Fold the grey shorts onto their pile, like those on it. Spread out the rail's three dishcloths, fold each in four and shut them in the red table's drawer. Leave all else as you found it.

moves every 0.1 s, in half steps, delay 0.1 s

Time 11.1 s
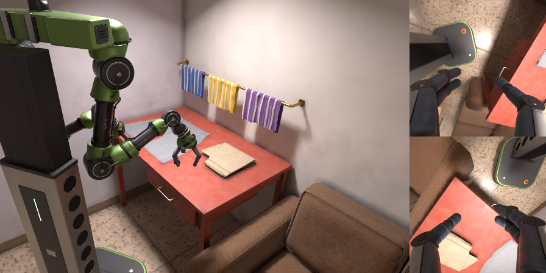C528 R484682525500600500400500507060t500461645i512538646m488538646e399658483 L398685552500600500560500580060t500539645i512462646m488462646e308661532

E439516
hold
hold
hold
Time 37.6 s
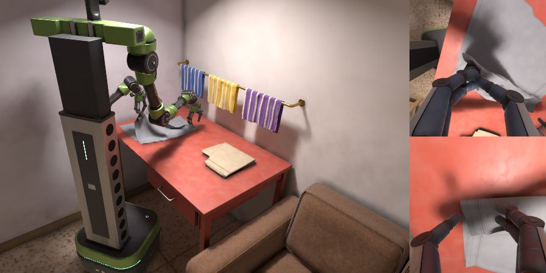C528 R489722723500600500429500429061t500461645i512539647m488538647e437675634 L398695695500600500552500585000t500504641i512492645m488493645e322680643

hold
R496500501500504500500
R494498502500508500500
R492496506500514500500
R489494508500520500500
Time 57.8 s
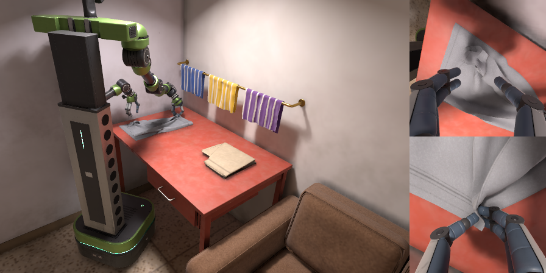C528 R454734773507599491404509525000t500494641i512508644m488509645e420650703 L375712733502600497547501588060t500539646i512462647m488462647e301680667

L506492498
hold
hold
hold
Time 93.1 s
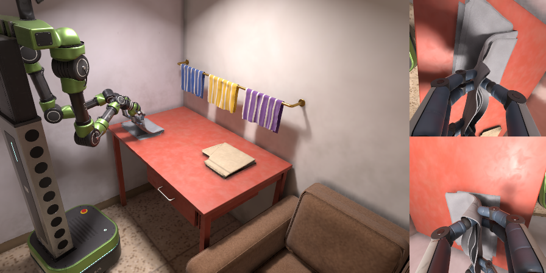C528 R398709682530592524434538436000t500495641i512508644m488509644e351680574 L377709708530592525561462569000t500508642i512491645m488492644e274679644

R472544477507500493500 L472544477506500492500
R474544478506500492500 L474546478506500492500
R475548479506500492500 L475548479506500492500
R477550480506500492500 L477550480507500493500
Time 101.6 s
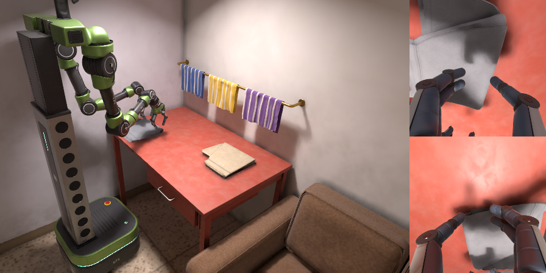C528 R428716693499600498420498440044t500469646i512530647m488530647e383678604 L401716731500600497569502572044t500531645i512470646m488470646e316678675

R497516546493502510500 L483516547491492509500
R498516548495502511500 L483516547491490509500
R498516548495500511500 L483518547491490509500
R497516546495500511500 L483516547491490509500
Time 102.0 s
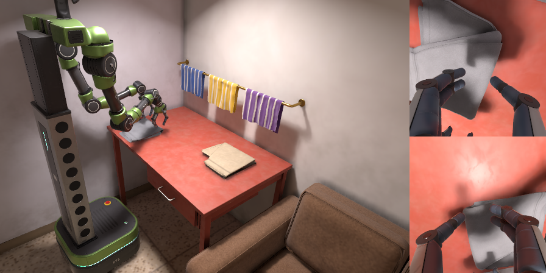C528 R427719702493600494420490441044t500469646i512530647m488530647e387675614 L398719739495600492565510575044t500531645i512470646m488470646e320677680

R497514541493500510500 L483514543493492510500
R497514537494500508500 L486512538494492508500
R499510529496500507500 L490510529495494506500
R499506520497500505500 L492506521
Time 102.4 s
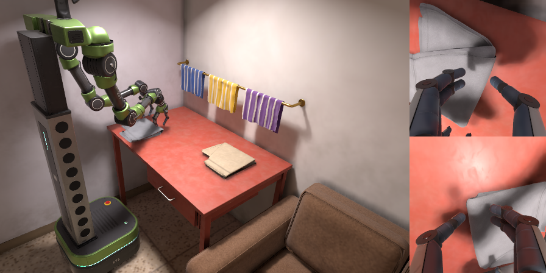C528 R427722710487599489421483441044t500469646i512530647m488530647e390671623 L395722747490599486560517578044t500531645i512470646m488470646e324675685

L495502511499498502500
hold
hold
hold
R499502497 L499500497
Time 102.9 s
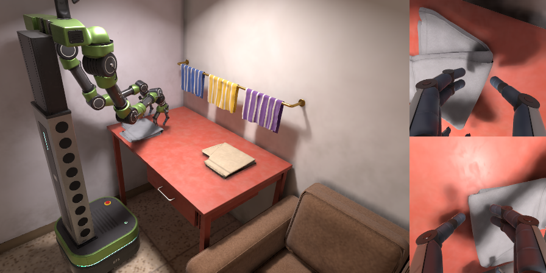C528 R427723712485598488421481441044t500469646i512530647m488530647e391670626 L394723749489598485559519578044t500531645i512470646m488470646e325674687

R498504499 L499504497
R499508497 L499508497
R499512497 L499512497500498500500
R497516496 L501516498
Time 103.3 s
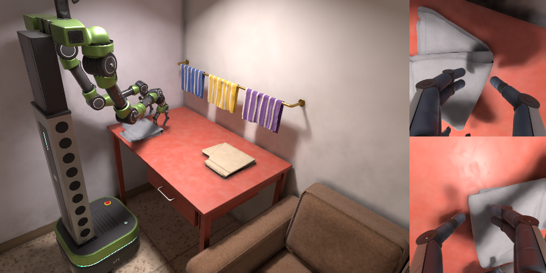C528 R427724712485598489421481441044t500469646i512530647m488530647e391670626 L394724749489598485559519579044t500531645i512470646m488470646e325674687

R497520496 L501520498
R497522496 L501522498500498500500
R499524497 L499522497
R499524497 L499524497500498500500
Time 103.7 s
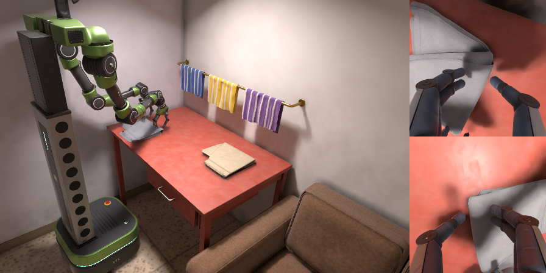C528 R427728711485598488421481442044t500469646i512530647m488530647e391670626 L395728749489598485558519579044t500531645i512470646m488470646e325674687

R499524497 L499524497500498500500
R497524496 L501524498
R497522496 L501522498500498500500
R497520496 L501520498503498499500
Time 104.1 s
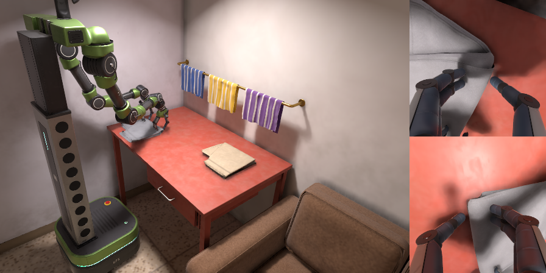C528 R426732711485598488421481441044t500469646i512530647m488530647e391670626 L395732749489598484557519580044t500531645i512470646m488470646e325674687

R499516497 L499516497
R499512497 L499510497500498500500
R499506497 L498506499500498500500
L498504499
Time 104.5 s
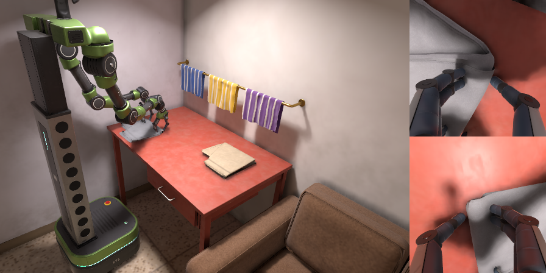C528 R426735711485598489421481441044t500469646i512530647m488530647e391670626 L395735749489598485556519581044t500531645i512470646m488470646e325674687

hold
hold
R499504497t500503499i500498499m500498499 Lt500499500i500501500m500501500
Rt500506499i500495499m500495499 Lt500494499i500505500m500504500
Rt500510498i500493499m500492499 Lt500489497i500509498m500509498
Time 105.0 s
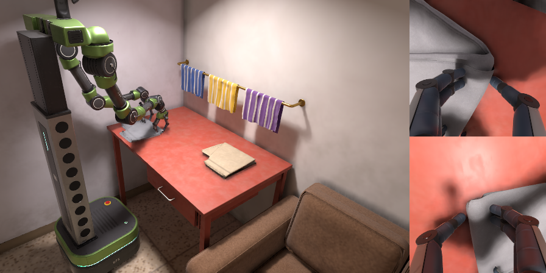C528 R426735711485598489421481441042t500470645i512529646m488529646e391670626 L395735749490598485556518581042t500530645i512470646m488470646e325674687

Rt500510498i500492499m500492499 Lt500486497i500511498m500511498
Rt500511497i500490498m500490498 Lt500486496i500512497m500513497
Rt500506499i500493499 Lt500492499i500508499m500508499
Ri500494499
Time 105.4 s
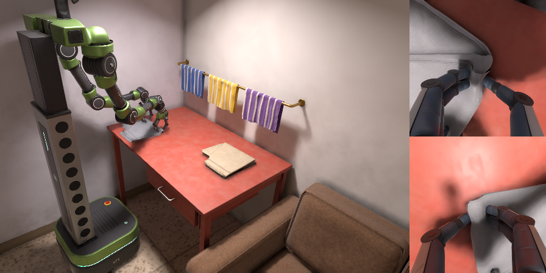C528 R426736711485598488421481441021t500482643i512520645m488521645e391670626 L395735749489598485556519581016t500514641i512481644m488481644e325674687

Rt500500501i500497500m500496500 L500502500t500501502m500502501
Li500502501
R501502498 Lt500502502i500501501m500501501
Rt500500501i500499500 Lt500502501m500500501
Rt500503499i500496499m500495499 Lm500501500
Rt500507498i500493498m500492498 Lm500501500
Rt500512496i500489497m500488497 Lt500497499i500504499m500503499
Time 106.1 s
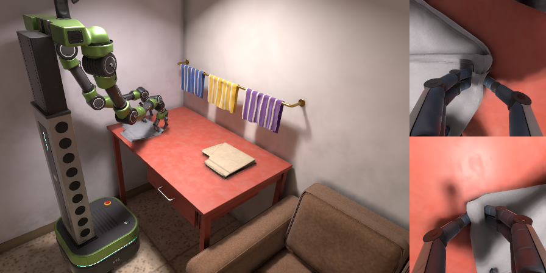C528 R426736711485598488421481441020t500483644i512519645m488520646e391670626 L395736749489598485556519581020t500518644i512481646m488481646e325674687

Rt500514494i500487496m500485495 L499502497t500493498i500507499m500506499
Rt500511496m500487496 Lt500490497i500509498m500509498
Rt500507498i500492498m500490497
Rt500508497i500491497m500489497 L498504499t500489496i500511496m500511497
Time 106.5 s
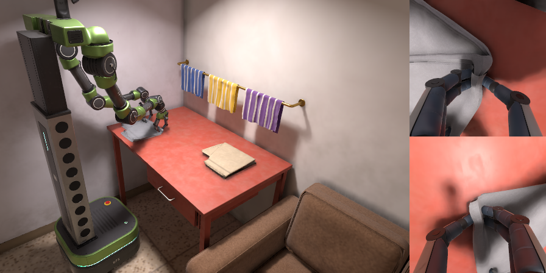C528 R426735711485598489421481441009t500489641i512514644m488516645e391670626 L395736749489598484556519581012t500513643i512484646m488484645e325674687

R499504497 Lt500492497i500509497m500509497
Rt500514494i500486495m500485495 Lt500489495i500512496m500512496
Rt500515493i500485495m500484494
Rt500515493m500484494 Lt500486493i500515494m500515494
Ri500485494m500483494 Lt500485492i500515494m500516494
Rt500515493
Li500515494
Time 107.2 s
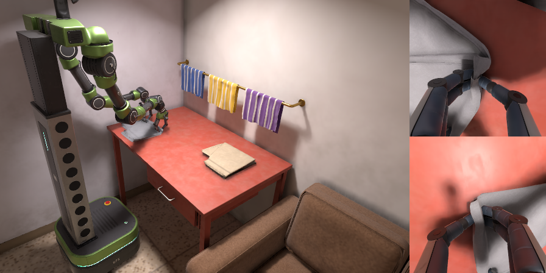C528 R426735711485598489421481441006t500490642i512513645m488515645e391670626 L395736749489598484556519581005t500509642i512487645m488486645e325674687

hold
Ri500484494
hold
hold
Rm500483493
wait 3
R499502497501500498500 L500500500
R499496497 L498494499503500499500
R498488495502500496500 L498484499504500497500
R498478495503500495500 L496476498506500496500i500515494
R496468494504500493500t500515493 L496466496508500497500m500516494
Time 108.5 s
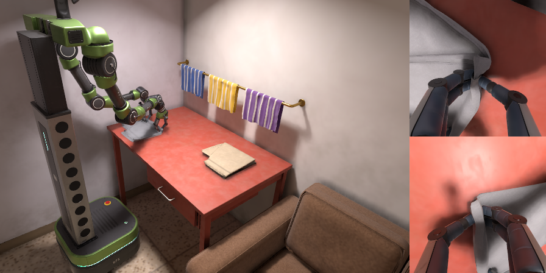C528 R426734711486598489421482441005t500491641i512512645m488514645e391670625 L395734749490598485556518581005t500509642i512488645m488486645e325674687

R495458493505500494500m500483493 L494458495508500497500
R493450492506500492500 L493450492509500496500
R493444492506500492500 L491444491509500496500
R491438491505500489500 L491436491512502495500
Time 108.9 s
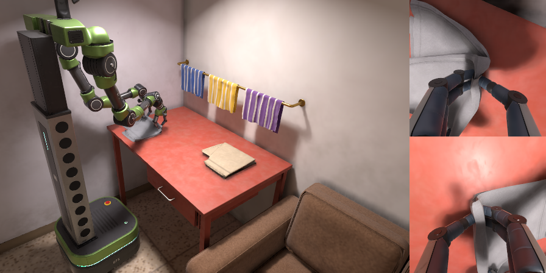C528 R425727710490599493420488441005t500491642i512512645m488513645e389672622 L394727748492599490556512582004t500509642i512488645m488486645e322676684

R489434490506502492500 L491434491511502496500t500485492
R489432490506502492500 L489432490509500496500
R488432487505502494500 L487430489505500494500
R487430485504500493500 L487430487505500494500i500515494
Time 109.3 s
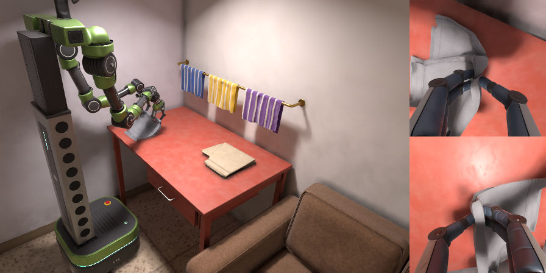C528 R424715709495600496419494441005t500491642i512512645m488513645e387673619 L392715747495600497557505582004t500509642i512488645m488487645e319677681

R487430485503500495500 L487432487505502494500
R487430485504500496500 L487432485504502496500
R487432485504502496500 L487432485504502496500
R487434482505502494500 L487432485504500496500
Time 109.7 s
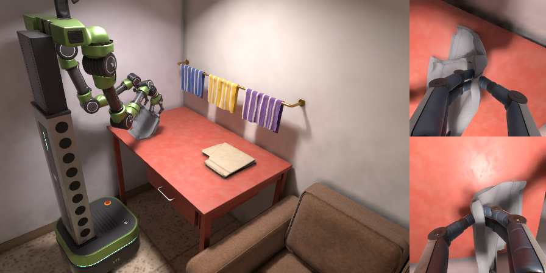C528 R421702706499600500419499441005t500491642i512512645m488513645e385674618 L390702745500600500558500582004t500509642i512488645m488487645e317677680

R487434482504502493500 L487432482505500494500
R489434481504502493500i500485493 L487432482
R491432482504502496500 L489432481504502496500
R493430479504502496500 L495430479504504496500
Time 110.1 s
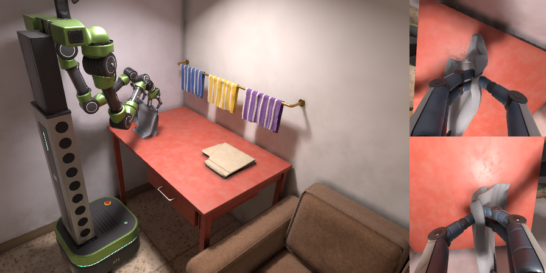C528 R420691704503600502418504442005t500491642i512512645m488513645e385674617 L388691742503600502558497582004t500509642i512488645m488487645e317678679

R497428474 L498428477
R502426470502504496500 L501428471504504497500
R505428467502504496500 L505428467504504497500
R509434464502506496500 L507434463504504497500
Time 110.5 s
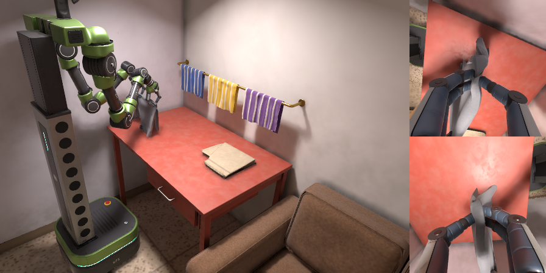C528 R420677699506600504417507444005t500491642i512512645m488513645e385674619 L388678737506600505560493580004t500509642i512488645m488487645e320677680

R511442461504504497500 L511442461502502496500
R513454460504504497500 L513454460502502496500
R516464459502504496500 L515464461502504496500
R519474458501506498500 L517474457
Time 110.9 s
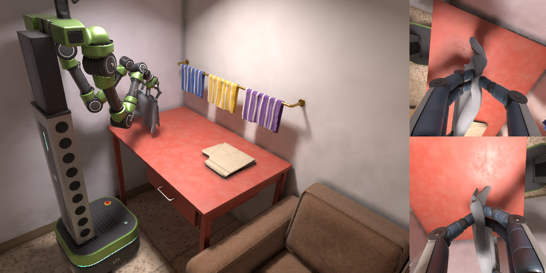C528 R422669693507600506416509446005t500491642i512512645m488513645e386674619 L390669732508600506561491579004t500509642i512488645m488487645e323676681

R521478454 L520478456502504501500
R524482452500506500500 L523482453502504501500
R526484448 L527484451500504500500
R529484445500506500500 L529484445500504500500
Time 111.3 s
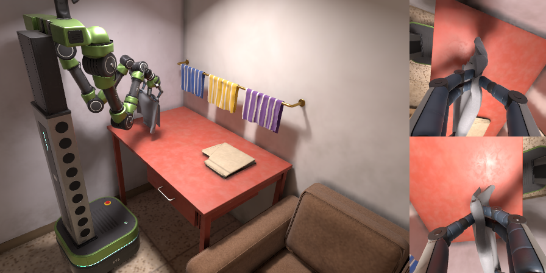C528 R426666686508599506415510449005t500491642i512512645m488513645e387674617 L394666724508599507563490577004t500509642i512488645m488487645e326675680

R533486443 L533486443500504500500
R537486440500506500500 L537486440500504500500
R537488438500506500500 L537488440500504500500
R537490438 L537490438500504500500
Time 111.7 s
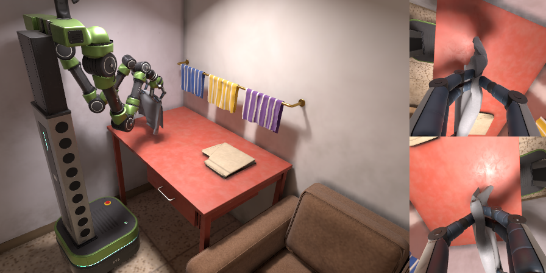C528 R432664676508600506413510451005t500491642i512512645m488513645e388675613 L400664714508599507564490576004t500509642i512488645m488487645e330674677

R539492439500504500500 L537492440500504500500
R537494444500504500500 L537494444500504500500
R534496450500504500500 L534494450500504500500
R528496458 L528498458
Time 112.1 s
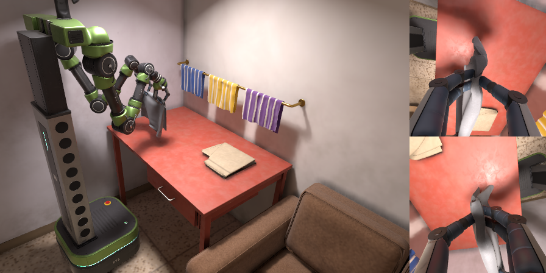C528 R439663666507600507412510454005t500491642i512512645m488513645e390676609 L407663704508599506566490574004t500509642i512488645m488487645e334673674

R522496464 L521498466500502500500
R516496472500502500500 L515498474
R512498479 L512498481
L505498489
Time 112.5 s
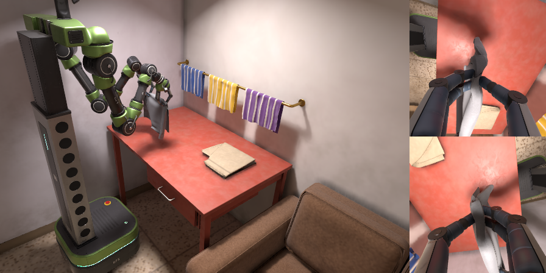C528 R443662659507600507411509455005t500491642i512512645m488513645e392677606 L412662698508599506567490573004t500509642i512488645m488487645e338672672

hold
hold
hold
hold
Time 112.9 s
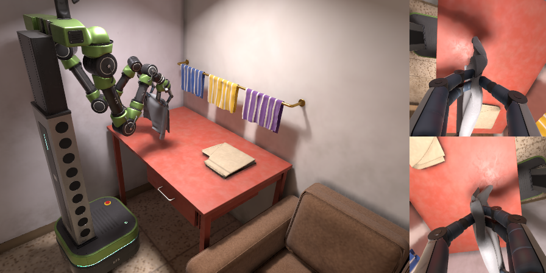C528 R444662659507600506411509455005t500491642i512512645m488513645e392677606 L413662697508599506567490574004t500509642i512488645m488487645e338672672

hold
hold
hold
hold
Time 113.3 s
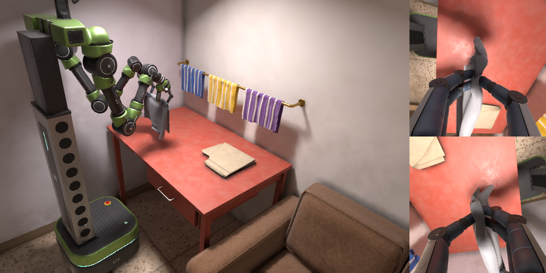C528 R444662659507600506411509455005t500491642i512512645m488513645e392677606 L412662697508599506567490573004t500509642i512488645m488487645e338672672

hold
hold
hold
hold
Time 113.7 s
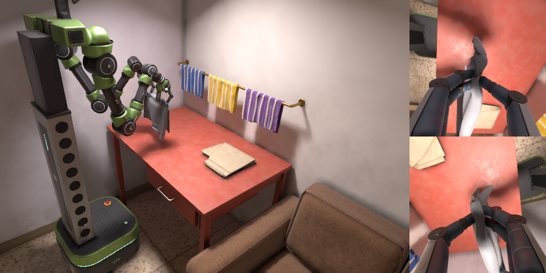C528 R444663659507600506411509455005t500491642i512512645m488513645e392677606 L412662697508599506567490573004t500509642i512488645m488487645e338672672

hold
hold
hold
hold
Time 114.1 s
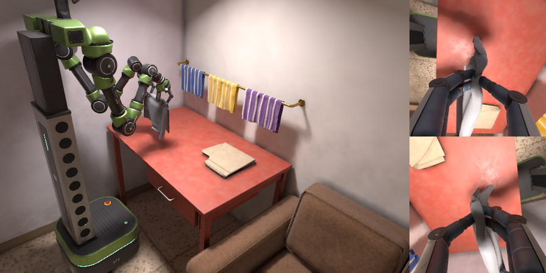C528 R444662659507600506411509455005t500491642i512512645m488513645e392677606 L412662697508599506567490573004t500509642i512488645m488487645e338672672

hold
hold
hold
hold
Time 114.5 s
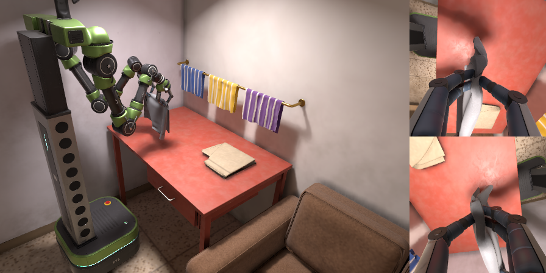C528 R444662659507600506411509455005t500491642i512512645m488513645e392677606 L412662697508599506567490573004t500509642i512488645m488487645e338672672

hold
hold
B501495500
B501488500
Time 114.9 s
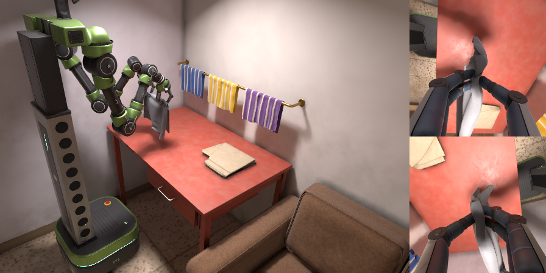C528 R444662659507600506411509455005t500491642i512512645m488513645e392677606 L412662697508599506567490573004t500509642i512488645m488487645e338672672

R500498496 B502480500
B502472500
B503464500
B504457500
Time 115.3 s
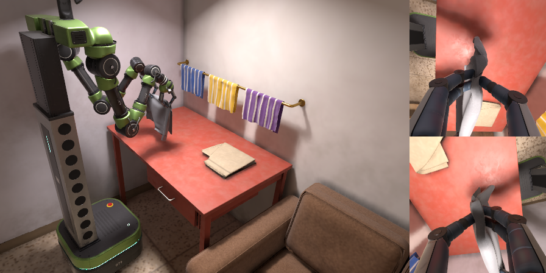C528 R451662653507600506411509455005t500491642i512512645m488513645e398677601 L419663691508599506567490574004t500509642i512488645m488487645e344672667

B505451500
B505445500
B505441499
B505437499
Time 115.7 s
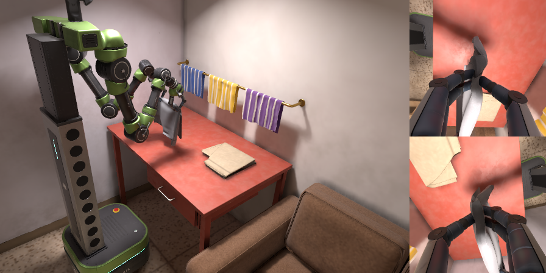C528 R467662638507600506411509455005t500491642i512512645m488513645e413677587 L436663677508599506567490573004t500509642i512488645m488487645e359672653

B506435500
B506433500
B506432500
B506432500
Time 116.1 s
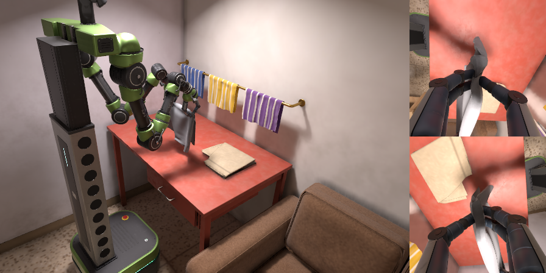C528 R489662619507600506411509455005t500491642i512512645m488513645e434677569 L458662658508599506567490573004t500509642i512488645m488487645e380672635

B506433500
B506435499
B506438499
B505443500
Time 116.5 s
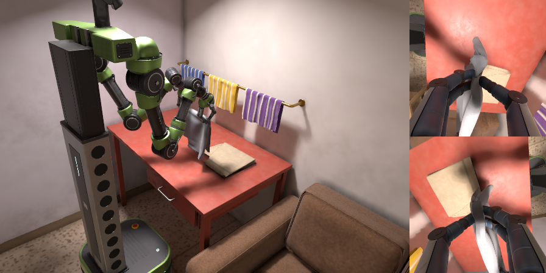C528 R513662598507600506411509455005t500491642i512512645m488513645e461677545 L482662636508599506567490573004t500509642i512488645m488487645e407672612

B504448500
B504453500
B504460500
B503467500
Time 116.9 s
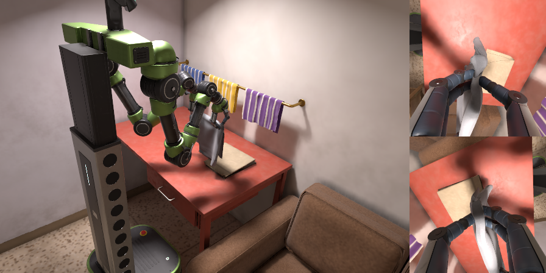C528 R527662586507600506411509455005t500491642i512512645m488513645e473677534 L496662624508599506567490573004t500509642i512488645m488487645e419672601

B502475499
B502482500
B501491500
hold
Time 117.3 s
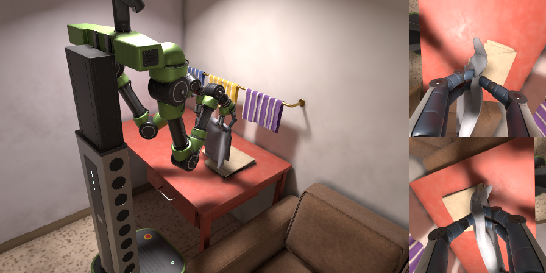C528 R534662579507600506411509455005t500491642i512512645m488513645e481677527 L503662618508599506567490573004t500509642i512488645m488487645e428672593

hold
hold
hold
hold
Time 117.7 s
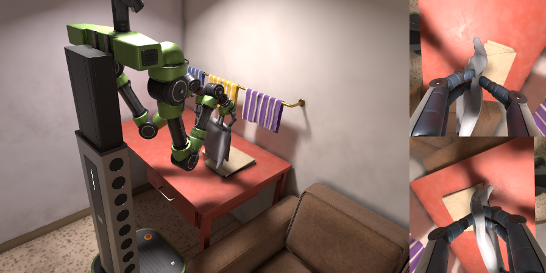C528 R534662580507600506411509455005t500491642i512512645m488513645e482677526 L503662618508599506567490573004t500509642i512488645m488487645e428672593

hold
R498498499
hold
hold
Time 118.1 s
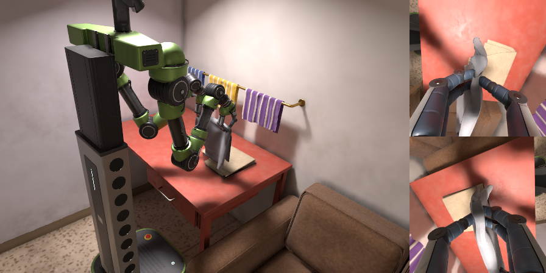C528 R534662579507600506411509455005t500491642i512512645m488513645e482677526 L503663618508599506567490573004t500509642i512488645m488487645e429672593

hold
hold
hold
hold
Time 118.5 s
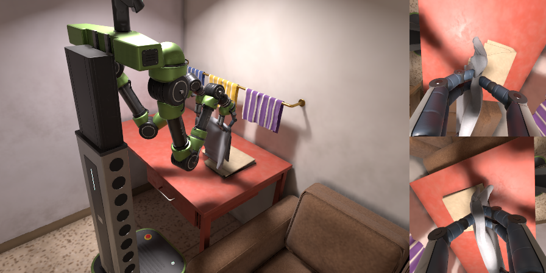C528 R534662579507600506411509455005t500491642i512512645m488513645e482677526 L503662618508599506567490573004t500509642i512488645m488487645e429672593

hold
hold
hold
hold
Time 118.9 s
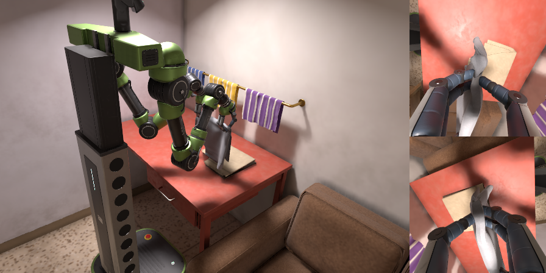C528 R534662579507600506411509455005t500491642i512512645m488513645e482677526 L503662618508599506567490573004t500509642i512488645m488487645e429672593

hold
hold
hold
hold
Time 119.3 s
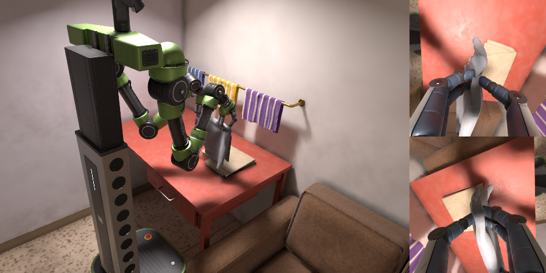C528 R534662579507600506411509455005t500491642i512512645m488513645e482677526 L503663618508599506567490573004t500509642i512488645m488487645e429672593

hold
R496502498 L496504498
R495508497 L495508497
R495516497 L492516498
R495524497 L492522498
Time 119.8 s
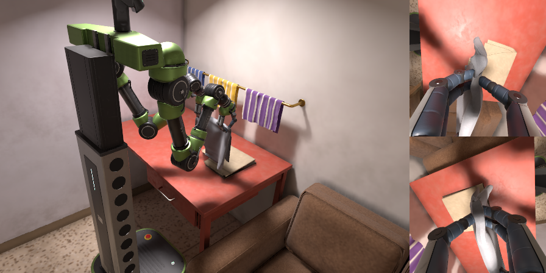C528 R534663579507600506411509455005t500491642i512512645m488513645e481677526 L503663618508600506567490573004t500509642i512488645m488487645e428672592

R494530499 L494530499
R494536499 L496538500
R500540504 L500542504
R507542508 L505542509
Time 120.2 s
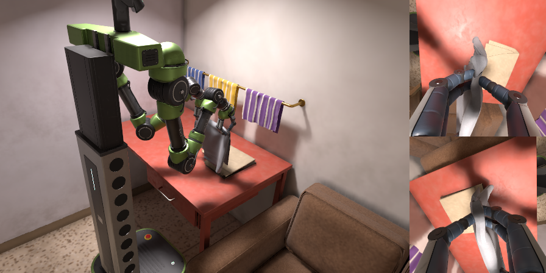C528 R533668579507600506411509455005t500491642i512512645m488513645e478678522 L502669618508600506567490573004t500509642i512488645m488487645e424674592

R515542514 L514542516
R522540520 L522540522
R525540521 L526540524
R526538524 L524538523
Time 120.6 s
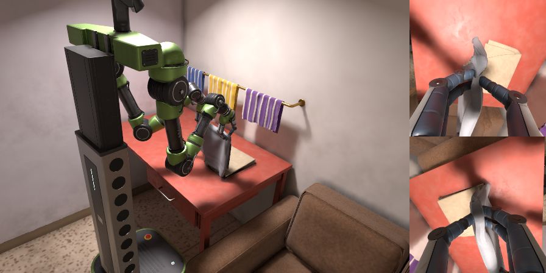C528 R536676582507600506411509455005t500491642i512512645m488513645e476679519 L505676620508600506567490573004t500509642i512488645m488487645e421675592

R525536521 L524538523
R525536521 L524536523
R525536521 L524536523
R526534524 L526534524
